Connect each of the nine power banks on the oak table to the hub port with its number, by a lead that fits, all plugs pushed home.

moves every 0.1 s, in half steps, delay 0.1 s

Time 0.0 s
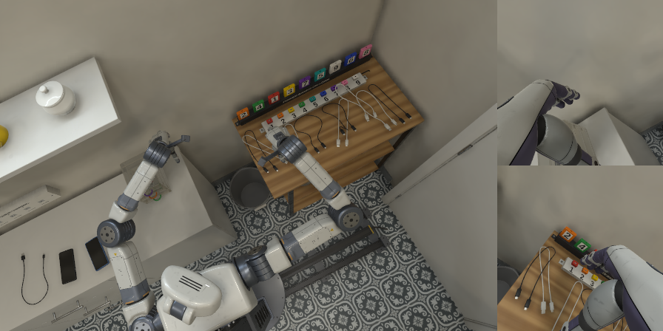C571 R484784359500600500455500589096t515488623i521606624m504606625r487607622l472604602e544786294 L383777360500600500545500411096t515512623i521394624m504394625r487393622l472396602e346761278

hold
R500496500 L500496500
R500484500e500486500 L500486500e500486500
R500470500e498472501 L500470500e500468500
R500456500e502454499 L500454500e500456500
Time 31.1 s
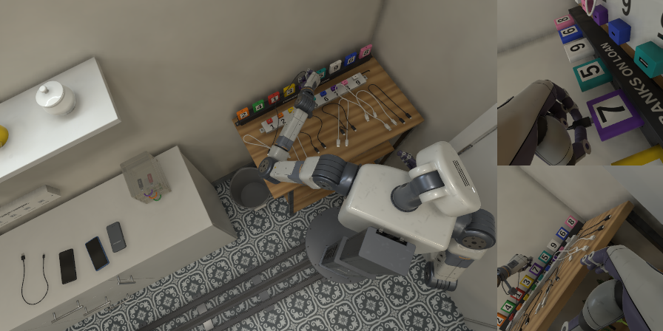C571 R617854360408498539539498592096t515488623i521606624m504606625r487607622l472604602e634837242 L518830468456538582412502452001t517465606i518442608m506455563r490457556l478458551e478823348

L494524499
L494524499
L496524501
hold
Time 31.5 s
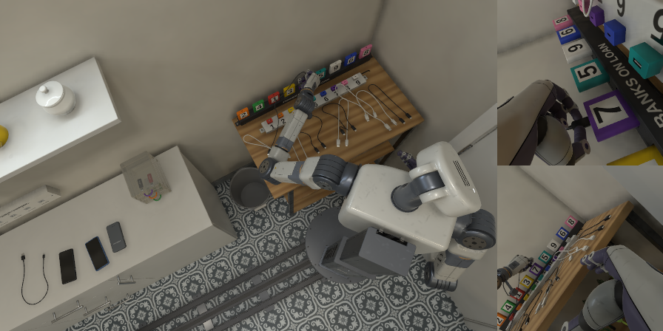C571 R617854360408498539539498592096t515488623i521606624m504606625r487607622l472604602e634837242 L518832468456537582412502452000t516464605i518442608m506455563r490457556l478458551e478823347

hold
L496520501
hold
Lt504489495i503513492
L497516500t502496499i501505498
L498510501t500501500i500499500
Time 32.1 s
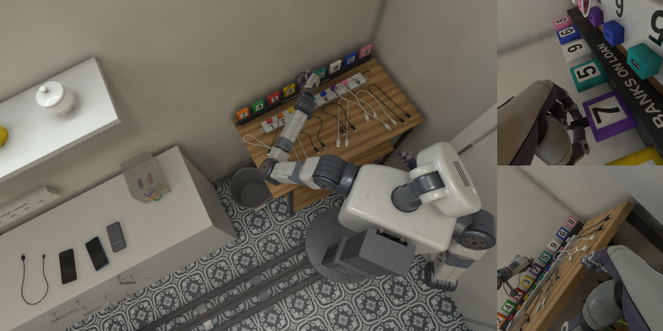C571 R617854360408498539539498592096t515488623i521606624m504606625r487607622l472604602e634837242 L518832468456537582412502452000t515464605i518442608m506455563r490457556l478458551e478823347

L498504501t500504500i500497500
L500492503t500506500i500496499
Lt500509502i499492499m500501505r500502503l501502502
L503490497500500500500t501505501i499494499m500502507r500501503l500501503
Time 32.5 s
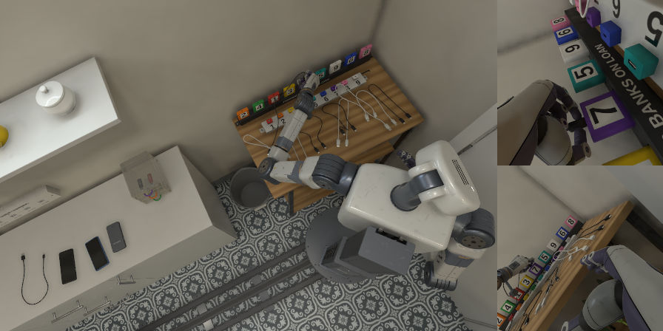C571 R616854360408498539539499592096t515488623i521606624m504606625r487607622l472604602e634837242 L517832468456538581412501452007t515468605i518438608m506455563r490457556l478458551e478823347

L510486484492498494500i499497500m500501509r500502506l501502506
L516476469485494484500t502500500m500500506r500501503l500501505
L519468448474490475500t501500500m500499504r500500502l500500503
L516466431467486473500r500500502l500500502e498500494
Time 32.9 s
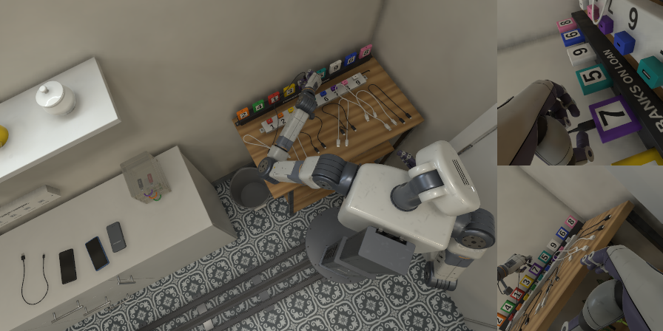C571 R616854360408498539539499592096t515488623i521606624m504606625r487607622l472604602e634837242 L519829464457546577414503450012t517472606i517433608m506457572r490459562l478460557e477822347

L498478412463482471500r500500503
L475498399463478471500m500500501r500500502l501501502
L455512395463474471500r500500502
L447518394464472472500
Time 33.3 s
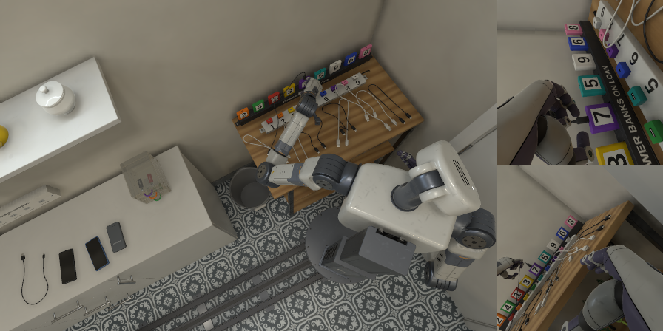C571 R617854360408498539539499592096t515488623i521606624m504606625r487607622l472604602e634837242 L518827445460571558422507438013t517472606i517433608m506456574r490459564l479461559e475822342

L444520393466474471500
L443522392468476470500r500501501e497504407
L443520392469480468500e502502401
L441522390469484466500e505496395
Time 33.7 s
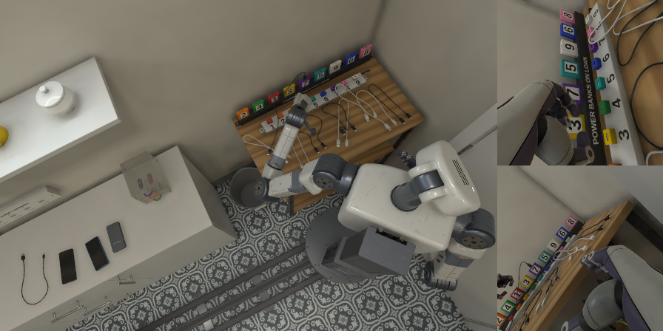C571 R616854360408498539539499592096t515488623i521606624m504606625r487607622l472604602e634837242 L508831423469589534434506425012t517472606i517433608m506456574r490460565l479461559e473823326

L440522392471490464500e507488391
L439524390470494463500e510482392
L438524393472498463500e513478402
L438526393471502462500e513474412
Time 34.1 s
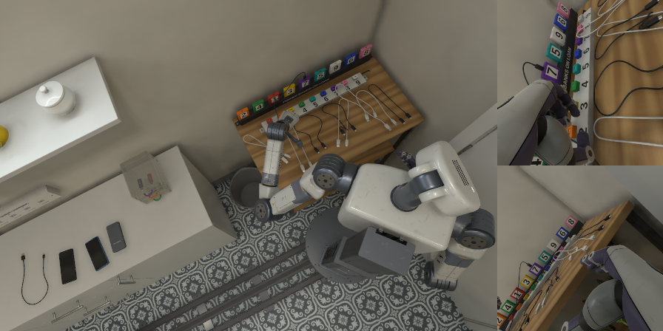C571 R616854360408498539539498592096t515488623i521606624m504606625r487607622l472604602e634837242 L497836401491599514440506420012t517472606i517433608m506456574r490460566l479461559e475821305

L441530396470502460500e512474426
L443540402467500460500e507476445
L454558424464498459500
L465570448464496462500
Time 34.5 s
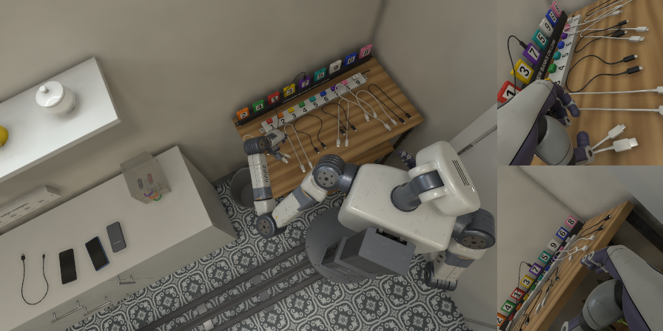C571 R616854360408498539539498592096t515488623i521606624m504606625r487607622l472604602e634837242 L487843380518598494441505419012t517472606i517433608m506456574r490460566l479461559e477816290

L480568475469494471500
L490558490476494481500
L499534498487496490500
hold
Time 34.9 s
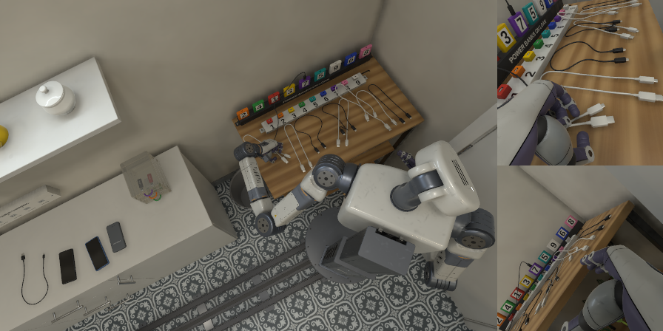C571 R616854360408498539539499592096t515488623i521606624m504606625r487607622l472604602e634837242 L484855375536590477445501417012t517472606i517433608m506456574r490460566l479461559e476816291

L500500500
hold
hold
hold
L500484500
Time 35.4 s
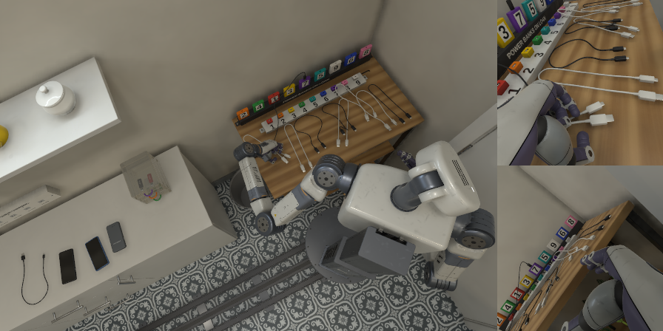C571 R616854360408498539539499592096t515488623i521606624m504606625r487607622l472604602e634837242 L484855375537590476445500416012t517472606i517433608m506456574r490460566l479461559e476817291

L500466500
L500446500
L500438500
L500442500
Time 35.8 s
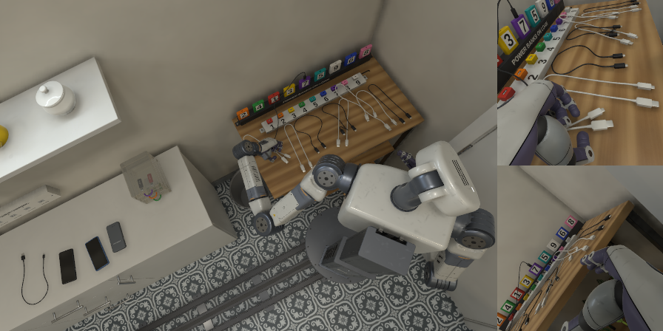C571 R616854360408498539539499592096t515488623i521606624m504606625r487607622l472604602e634837242 L484848375536590476445500416012t517472606i517433608m506456574r490460566l479461559e475815291

L500456500
L500476500
hold
L500498500
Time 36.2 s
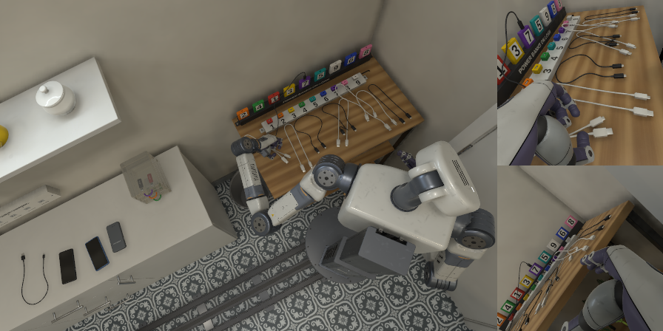C571 R616854360408498539539499592096t515488623i521606624m504606625r487607622l472604602e634837242 L484840375536590476445500416012t517472606i517433608m506456574r490460566l479461559e472813291

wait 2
Lt504498501i500498501m500500501
Lt525486502i498482508m499498517r500500505l500500501
Lt543468495i500452507m497474544r498491535l500500514
Lt544451482i506435494m497422545r494449554l492479540
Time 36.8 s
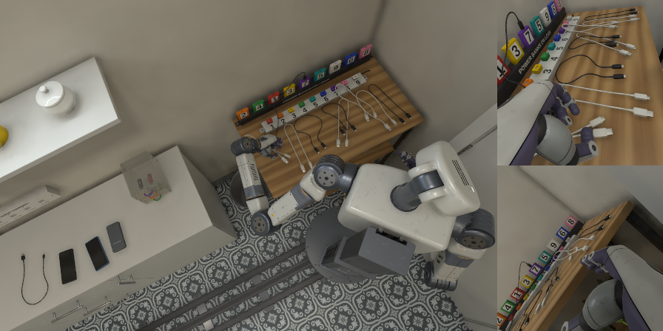C571 R616854360408498539539499592096t515488623i521606624m504606625r487607622l472604602e634837242 L484840375536590476445500416011t531466609i516424614m506457584r490460569l479461560e472813291

Lt524444470i507444481m499394510r493405533l482437538
Lt497450468i509469482r492405498l480419512
Lt488469480i506488489r498441477l485440490
Lt491488492i504498498m501493494l496481490
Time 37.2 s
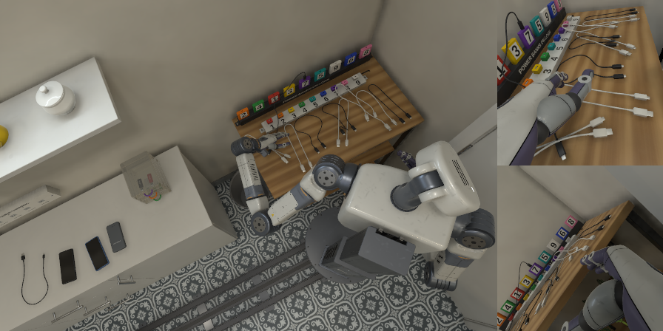C571 R616854360408498539539499592096t515488623i521606624m504606625r487607622l472604602e634837242 L484840375537590476445500416033t565404578i524359599m504352608r482367608l460394599e472813291

Lt496502504i503508507m500524516r502504504l499498497
Lt494512514i502519516m500580517r504553522l502517510
Lt486518518i502525519m501606478r507597499l512559506
Lt477519515i502519513m501582442r507593457l519576474
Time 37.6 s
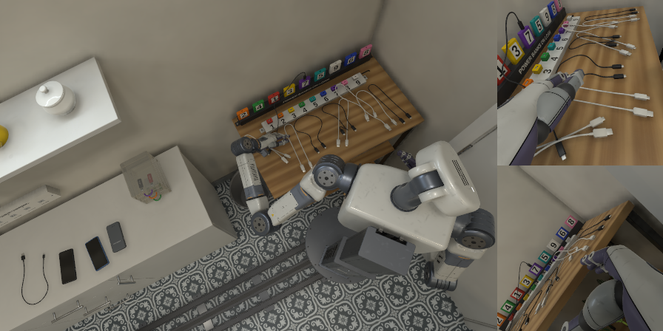C571 R616854360408498539539499592096t515488623i521606624m504606625r487607622l472604602e634837242 L484840375536590476445500416004t555404583i528370609m504401626r485387618l460394598e472813291

Lt481512507r503554441l516558456
Lt489505500i500509504r500512458l509520458
Lt497503500m500499493r501500485l503501481
Lt499503501r500499494l501499493
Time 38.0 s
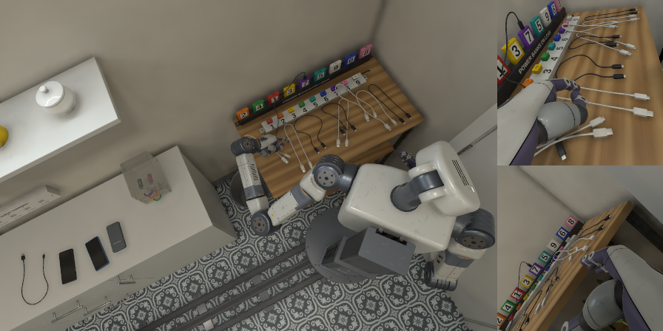C571 R616854360408498539539499592096t515488623i521606624m504606625r487607622l472604602e634837242 L484840375536590476445500416000t533419593i529387620m505460565r490463562l478463559e472813291

L501500492506500501500t500503502r500500498l500500498
L501500479515498506500r500500498l500500498
L501500458529496510500l500500499
L502502439540496514500t499501500
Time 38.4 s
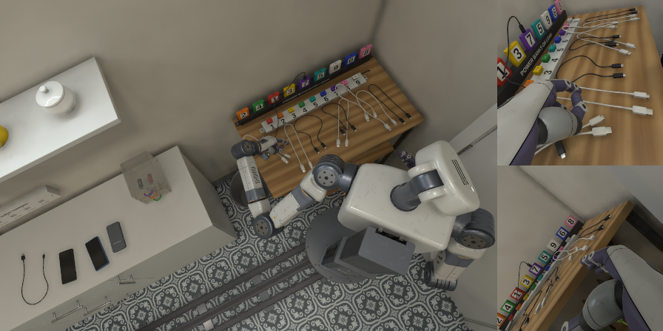C571 R616854360408498539539499592096t515488623i521606624m504606625r487607622l472604602e634837242 L484840373535592482446504416000t533422595i529390621m505460564r490463559l478463555e474813288

L502504426548496515500
L502506423550496516500
L498520437547496516500e615492422
L492544462539496512500e577480442
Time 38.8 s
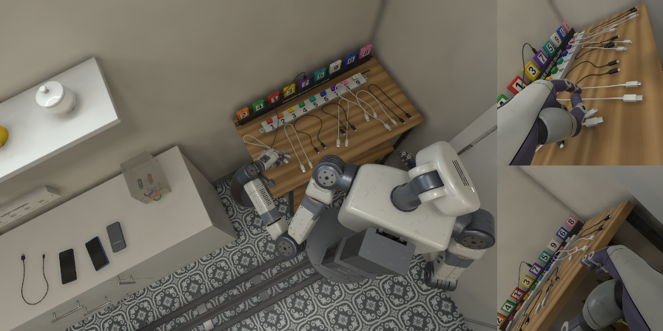C571 R616854360408498539539498592096t515488623i521606624m504606625r487607622l472604602e634837242 L484841360525596514447525419000t532422594i529390621m505460564r490463558l478463554e495816271

L485564491525498508500e523476468
L483572514e482480491
L485568525e458484503
L488558523500500500500e465494511
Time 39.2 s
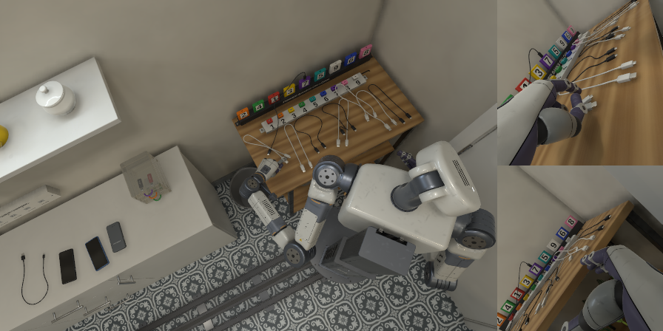C571 R616854360408498539539498592096t515488623i521606624m504606625r487607622l472604602e634837242 L481853359520594528446534423000t532422594i529390621m505460564r490463558l478463554e503812263

L493548513e483504511
L497534505
L501522502
L500510500
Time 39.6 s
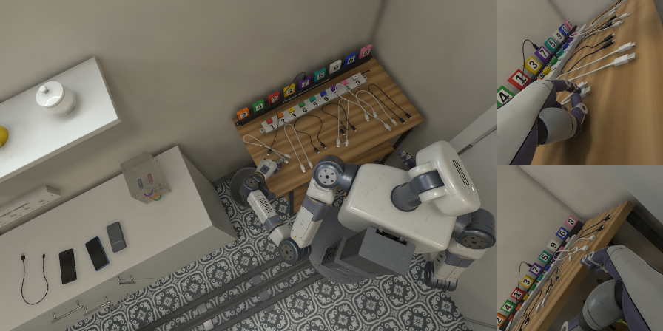C571 R616854360408498539539498592096t515488623i521606624m504606625r487607622l472604602e634837242 L479862362520594529447535423000t532422594i529389620m505460564r490463558l478463554e499812265

hold
L501506502
hold
L502504499i500503502
L501504486i500504502e499484486
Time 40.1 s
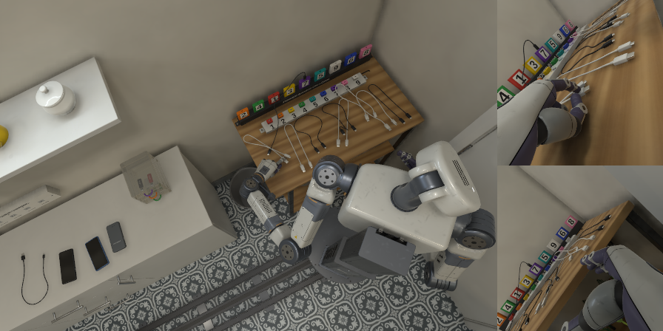C571 R616854360408498539539498592096t515488623i521606624m504606625r487607622l472604602e634837242 L479862361521593529447536423000t532422594i529387620m505460564r490463558l478463554e499813266

L504506471e496466473
L508506452i501506503e498450460
L507504442i501508503e503446459
L505502439i501509504e504446461
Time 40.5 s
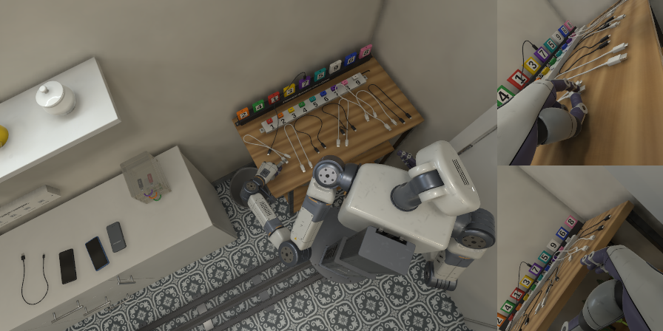C571 R616854360408498539539499592096t515488623i521606624m504606625r487607622l472604602e634837242 L480862357520593529447536423000t532422594i528385619m505460564r490463558l478463554e499807262

L504494451i500502500e501446466
L503480469e494450474
L503462487i500500499e496466483
L502440499i500498499e508484488
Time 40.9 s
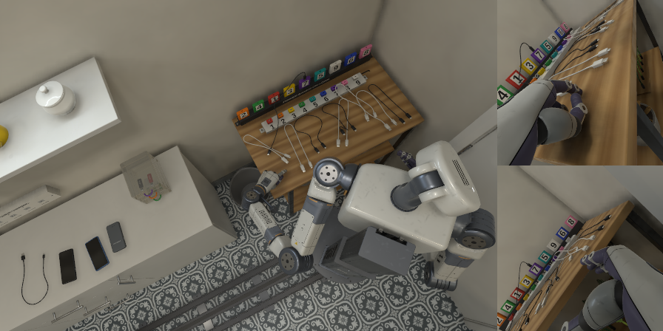C571 R616854360408498539539499592096t515488623i521606624m504606625r487607622l472604602e634837242 L481861347520594528447534423000t532422594i529393622m505460564r490463558l478463554e499797255

L500426500e520494489
L500428500i500498500e516496492
L500444500e512500496
L500468500e506500498
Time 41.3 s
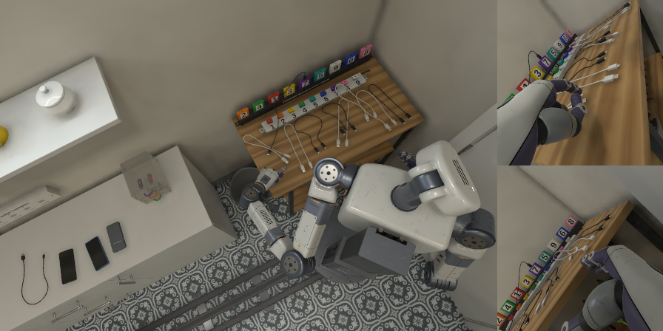C571 R616854360408498539539499592096t515488623i521606624m504606625r487607622l472604602e634837242 L481848347519594528446534423000t532422594i529391621m505460564r490463558l478463554e502795252

L500488500
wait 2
Lt500501502i499500500
Lt499515515i495501501m500500501r500499501
Lt494544531i491503502m501499505r500499503l501500501
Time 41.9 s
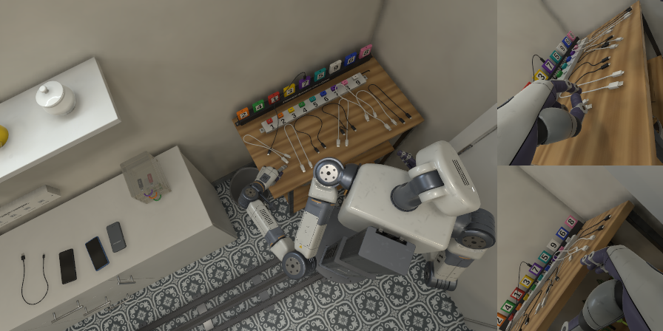C571 R616854360408498539539499592096t515488623i521606624m504606625r487607622l472604602e634837242 L481844347520594528446534423000t532422595i529390622m505460564r490463558l478463554e502794252

Lt488571529i489504502m501499506l501499503
Lt485574514i491504501m501498508r500498505
Lt487553500m500497506r500499504l500499504
Ll500499503
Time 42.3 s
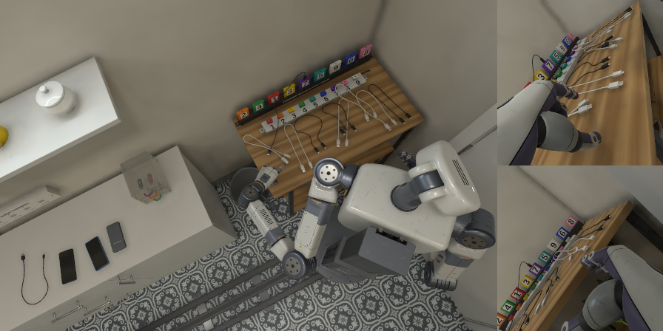C571 R616854360408498539539499592096t515488623i521606624m504606625r487607622l472604602e634837242 L481844347520594528447534423045t522486628i518393623m506459570r490462562l479462557e502794252

Li499500500r500500502l501500501
Lr500499501l501499501
Lr500499501
Lr500499501
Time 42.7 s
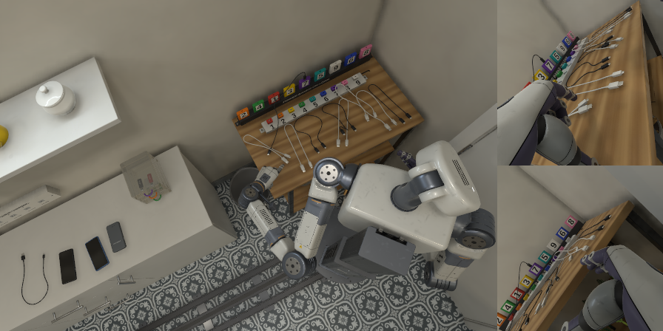C571 R616854360408498539539499592096t515488623i521606624m504606625r487607622l472604602e634837242 L481844347520594528446534423072t515512623i515394623m506456574r490460565l479461560e502794252

hold
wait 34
L498474501496502498500t500492502i500508502e496500501
L500450510490504498500t501484501i500518498e479498506
L507448546475510495500t500484499i500517497e429510537
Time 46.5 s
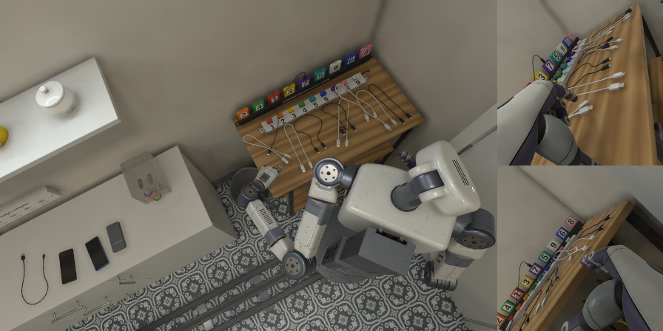C571 R616854360408498539539499592096t515488623i521606624m504606625r487607622l472604602e634837242 L481843347520594528447534423070t515511623i515396624m506456574r490460566l479461560e502794252

L513470585461516490500t500488495i500513490e382538583
L515502617451520488500t500490489i501512484e365574638
L514534625451520488500t501489484i501511487e386592670
L513562611453518490500t501490487i501510493e411570666
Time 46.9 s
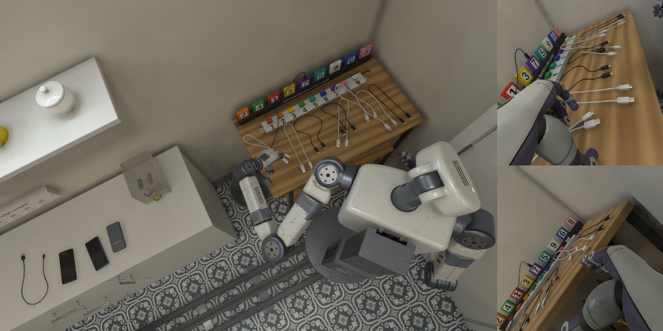C571 R616854360408498539539498592096t515488623i521606624m504606625r487607622l472604602e634837242 L484838363528596499439517423037t515490617i516421612m506456574r490460566l479461560e483801267

L512580588460516492500t501488492i501510499
L508578551469512494500t501490497i501505500
L503566523482508497500t501490499i501505499
L501538504t499501500
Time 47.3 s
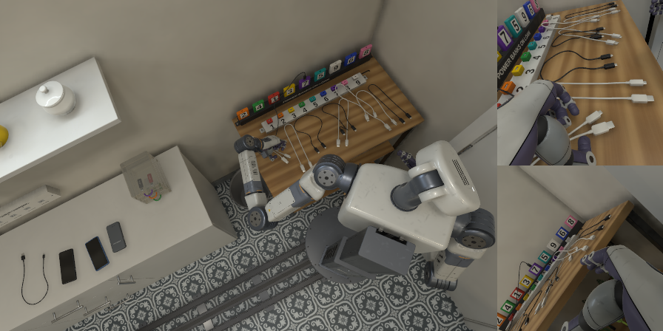C571 R616854360408498539539499592096t515488623i521606624m504606625r487607622l472604602e634837242 L486852377532590471432501427019t517477606i517431608m506456574r490460566l479461560e469811295

Lt500498499i501507497m500500498r500500498l500500498
Lt501500500i500502500m500501500r500500501l500501500
L500500500t501497500r500500501
L500500500500500500500t500499500i500501501m500500501r500500501l500500501
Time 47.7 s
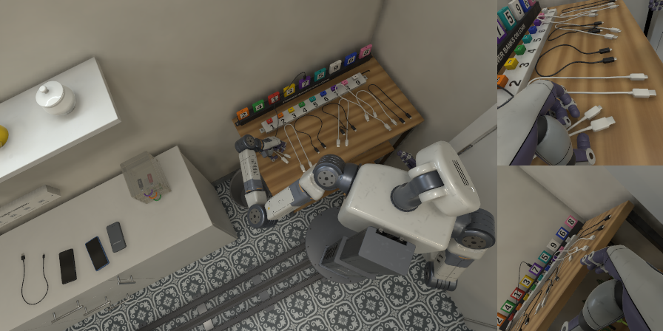C571 R616854360408498539539498592096t515488623i521606624m504606625r487607622l472604602e634837242 L486855377532590470431500428014t517474606i518435606m506457573r490460566l479461559e469812297

L500492500t500498500i500499501
L500474500t500495498i501505498m500499499r500500499l500499499
L500456500t500499500i500499500m500500501r499500500l501500500
L500440500m500500501r499500500
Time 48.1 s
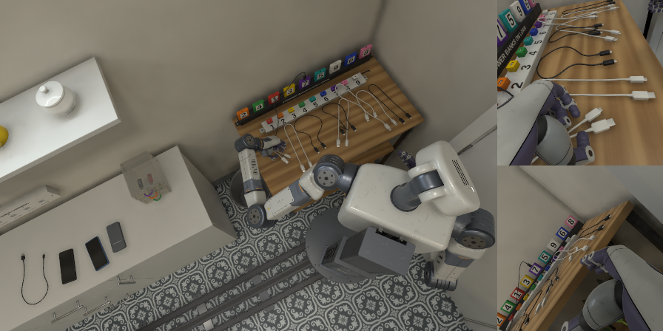C571 R616854360408498539539499592096t515488623i521606624m504606625r487607622l472604602e634837242 L486852377532590470431500428010t517471605i518437607m506456574r490460566l478461559e468812297

L500440500m500500501r500500501
L500448500
L500466500
hold
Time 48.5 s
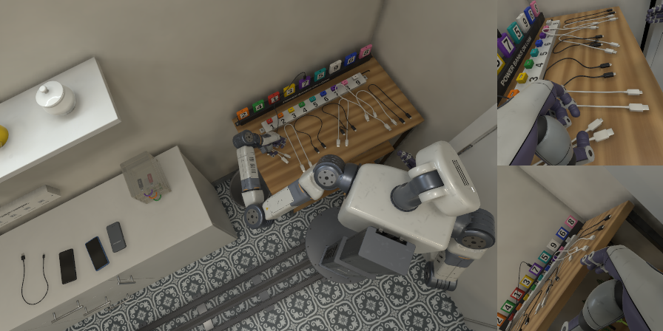C571 R616854360408498539539498592096t515488623i521606624m504606625r487607622l472604602e634837242 L486841377532590470431500427012t517472606i518434607m506456575r490460567l479461560e466809297

hold
hold
Li500499501
L500500500t513494503i499493506m500500502r500500501
Lt535477500i499469510m498488532r500502514l500501504
